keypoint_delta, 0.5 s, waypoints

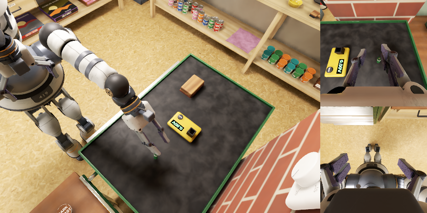R -360 514 357, 0 100 0, -66 0 -75, 120. L 28 616 215, 56 67 -50, -67 0 -74, 40. Camera 720, 4 87 50, 100 -5 0

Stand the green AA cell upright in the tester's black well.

R500500500501500500501500500 L493515485500498498501498498
